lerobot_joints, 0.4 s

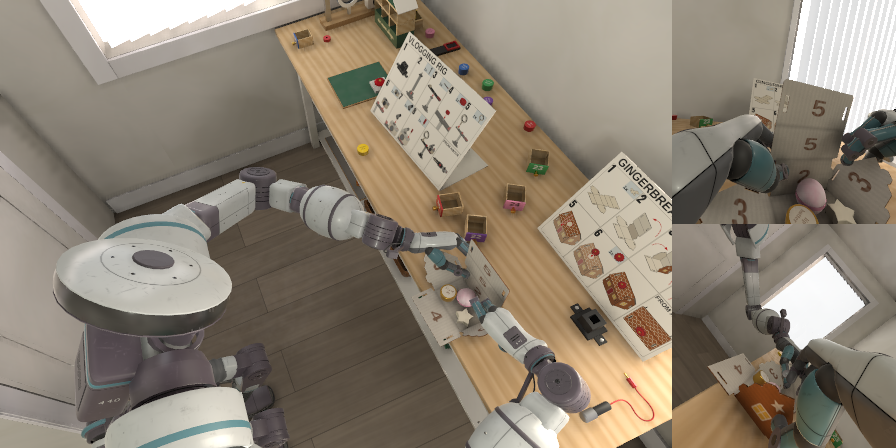R joints 83 37 -33 85 115 -79 -83, 788 -125 834, 17 56 -81, -31 82 49, 35, tips 23 20 140, 23 96 141, 9 54 93. L joints 76 42 -51 114 20 -37 84, 796 6 814, 31 -72 -63, -93 -8 -36, 0, tips 23 -66 148, 30 -85 154, 6 -78 154. Torso joints 281. Base. Camera 392 -378 1915, 11 52 -85, 94 -34 -9
{"right_j1.pos": 82.5, "right_j2.pos": 36.8, "right_j3.pos": -32.7, "right_j4.pos": 84.8, "right_j5.pos": 114.7, "right_j6.pos": -78.7, "right_j7.pos": -83.4, "right_grip.pos": 29, "right_thumb_x.pos": 23.4, "right_thumb_y.pos": 19.9, "right_thumb_z.pos": 139.8, "right_index_x.pos": 23.0, "right_index_y.pos": 96.5, "right_index_z.pos": 141.4, "right_middle_x.pos": 8.6, "right_middle_y.pos": 54.2, "right_middle_z.pos": 92.6, "left_j1.pos": 75.9, "left_j2.pos": 42.1, "left_j3.pos": -51.5, "left_j4.pos": 114.0, "left_j5.pos": 19.9, "left_j6.pos": -36.9, "left_j7.pos": 84.3, "left_grip.pos": 0, "left_thumb_x.pos": 23.4, "left_thumb_y.pos": -66.3, "left_thumb_z.pos": 148.2, "left_index_x.pos": 30.0, "left_index_y.pos": -84.5, "left_index_z.pos": 153.9, "left_middle_x.pos": 5.7, "left_middle_y.pos": -78.3, "left_middle_z.pos": 153.8, "t1.pos": 280.9, "forward.pos": 0.0, "left.pos": 0.0, "turn_left.pos": 0.0}

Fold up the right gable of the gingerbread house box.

{"right_j1.pos": 84.6, "right_j2.pos": 33.9, "right_j3.pos": -34.0, "right_j4.pos": 82.8, "right_j5.pos": 114.4, "right_j6.pos": -80.8, "right_j7.pos": -83.9, "right_grip.pos": 29, "right_thumb_x.pos": 22.4, "right_thumb_y.pos": 19.9, "right_thumb_z.pos": 139.8, "right_index_x.pos": 22.9, "right_index_y.pos": 96.4, "right_index_z.pos": 141.4, "right_middle_x.pos": 8.5, "right_middle_y.pos": 54.2, "right_middle_z.pos": 92.5, "left_j1.pos": 75.9, "left_j2.pos": 42.0, "left_j3.pos": -51.7, "left_j4.pos": 113.7, "left_j5.pos": 20.1, "left_j6.pos": -36.9, "left_j7.pos": 84.2, "left_grip.pos": 0, "left_thumb_x.pos": 21.5, "left_thumb_y.pos": -78.2, "left_thumb_z.pos": 142.3, "left_index_x.pos": 29.9, "left_index_y.pos": -71.8, "left_index_z.pos": 150.8, "left_middle_x.pos": 6.0, "left_middle_y.pos": -71.6, "left_middle_z.pos": 151.5, "t1.pos": 280.8, "forward.pos": 0.0, "left.pos": 0.2, "turn_left.pos": 0.0}
